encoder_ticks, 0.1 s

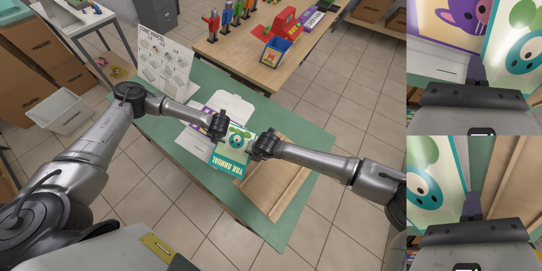R joints 93 18 -125 98 -104 54 81, 514 -69 905, 18 1 -98, 9 -100 1, 0. L joints 72 33 -97 104 -119 77 82, 495 119 905, 16 3 -99, 10 -100 -1, 0. Torso joints 402. Base. Camera 213 32 1530, 37 22 -90, 52 -86 0
3106,2256,622,3165,860,2663,2972,0,2865,2421,946,3234,696,2926,2982,0,402,0,0,2048

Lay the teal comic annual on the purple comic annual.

3103,2233,635,3167,857,2689,3103,1,2882,2431,943,3198,723,2879,2830,0,400,0,0,2048
